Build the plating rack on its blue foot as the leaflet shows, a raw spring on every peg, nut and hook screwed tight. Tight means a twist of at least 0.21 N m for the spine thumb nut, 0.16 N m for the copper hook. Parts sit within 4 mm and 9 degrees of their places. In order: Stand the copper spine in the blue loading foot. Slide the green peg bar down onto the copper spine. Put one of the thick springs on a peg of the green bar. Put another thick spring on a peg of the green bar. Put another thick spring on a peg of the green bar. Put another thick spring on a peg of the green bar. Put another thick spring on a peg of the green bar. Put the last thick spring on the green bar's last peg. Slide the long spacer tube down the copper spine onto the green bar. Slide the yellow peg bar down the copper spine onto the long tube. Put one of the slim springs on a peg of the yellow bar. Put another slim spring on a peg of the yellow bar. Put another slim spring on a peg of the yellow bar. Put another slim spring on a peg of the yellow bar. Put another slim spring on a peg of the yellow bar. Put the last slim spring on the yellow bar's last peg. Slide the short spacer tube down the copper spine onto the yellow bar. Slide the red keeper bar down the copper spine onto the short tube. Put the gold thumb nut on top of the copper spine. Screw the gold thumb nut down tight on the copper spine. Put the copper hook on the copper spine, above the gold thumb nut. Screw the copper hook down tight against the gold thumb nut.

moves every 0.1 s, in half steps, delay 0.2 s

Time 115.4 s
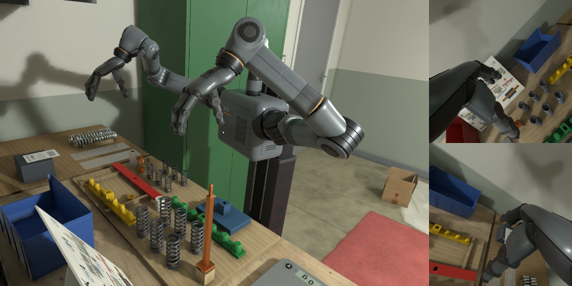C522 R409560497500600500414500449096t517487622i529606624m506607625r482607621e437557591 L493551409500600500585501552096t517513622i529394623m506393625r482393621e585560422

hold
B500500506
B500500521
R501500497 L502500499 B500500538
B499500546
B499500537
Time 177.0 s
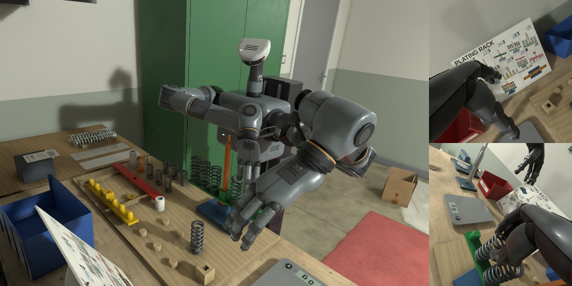C522 R532604427499598479487479403029t517521623i525567625m506567625r487542557e462564518 L524578357484597520580500561096t517513622i529394623m506393625r482393621e598575424

Rt500499500i500502500m500502500
R501496502t500498500i500503500m500503500
R502474514t500492500i501510500m500511500r500499504
R497452525t500488500i501514500m500515499r500499505
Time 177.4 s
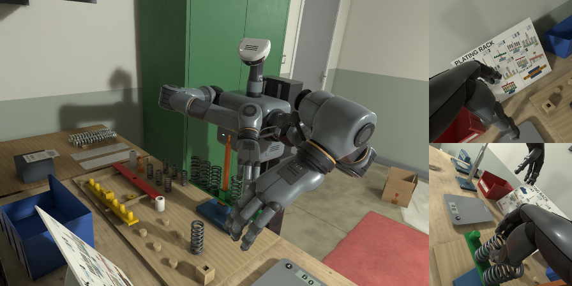C522 R532604427499598479487479403033t516519624i526570625m506569625r487542557e462564518 L524578357484597520580500561096t517513622i529394623m506393625r482393621e598575424

R478438509501496497500t500491500r500499505
R455438484507492495500t500496500r500499505
R436450459510490492500m500502500r500499505
R428468445511486489500e490498508
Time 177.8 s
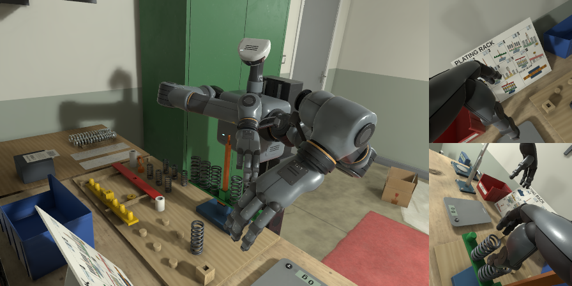C522 R530595430500598479488479403057t516509624i527582625m506583624r487541562e460561520 L524578357484597520580500561096t517513622i529394623m506393625r482393621e598575424

R425496442511484489500e496510500
R427522443511484489500e500524494
R437548450509486490500
R443566456509488490500
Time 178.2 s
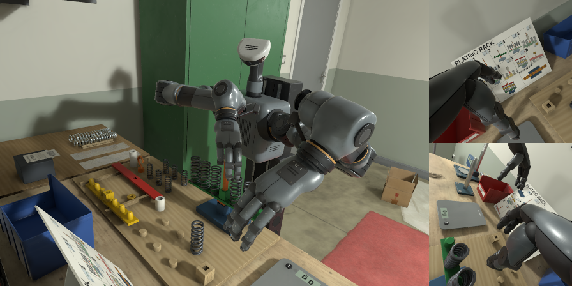C522 R516588420508599488497488401059t516509624i527584625m506585624r487540566e457561522 L524578357484597520580500561096t517513622i529394623m506393625r482393621e598575424

R449576460510488492500
R453578463508488493500
R459570469506490493500
R468554474504492494500
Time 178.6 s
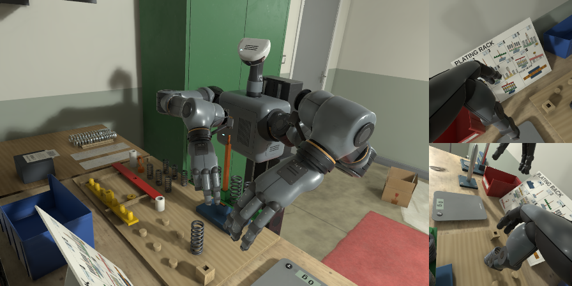C522 R503602410516599497507496400059t516509624i527584625m506585624r487540566e460570519 L524578357484597520580500561096t517513622i529394623m506393625r482393621e598575424

R481530486
hold
hold
hold
